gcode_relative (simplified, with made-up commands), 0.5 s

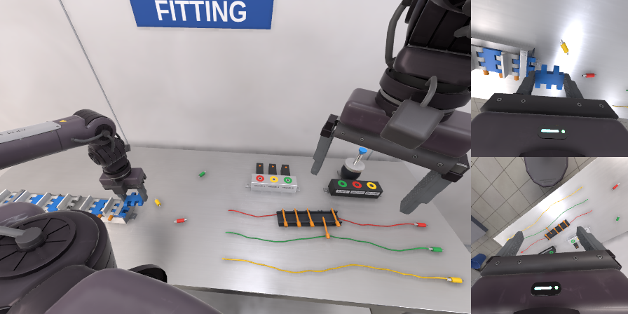R 374 9 444, 0 0 -100, 0 100 0, 110. L 257 551 107, 0 -1 -100, 60 -80 0, 56. Base. Camera 121 51 669, 60 41 -69, 57 -82 0

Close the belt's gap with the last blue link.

T1 G91 G1 X0.3 Y-0.1 Z-0.1
T2 G91 G1 X-73.1 Y112.2 Z0.7 A-0.1 B0.3 C49.1 S47.2
